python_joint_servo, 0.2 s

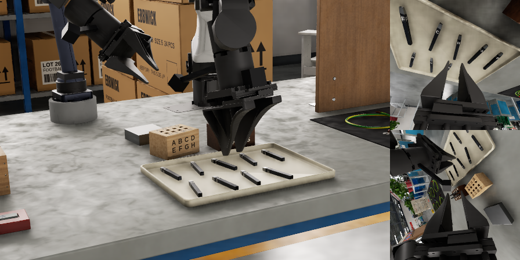R joints 62 -4 127 8 111 -88, 339 10 145, 65 46 -61, -32 -56 -77, 25. L joints 28 49 52 67 99 33, 490 73 40, 25 4 -97, -10 100 1, 25. Camera 1297 -476 330, -83 50 -26, 52 85 -3
right.servo_j([1.088, -0.068, 2.208, 0.141, 1.945, -1.541])
right.gripper.move(0.025)
left.servo_j([0.489, 0.860, 0.907, 1.167, 1.720, 0.569])
left.gripper.move(0.025)

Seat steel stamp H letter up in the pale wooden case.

left.servo_j([0.489, 0.854, 0.961, 1.119, 1.716, 0.574])
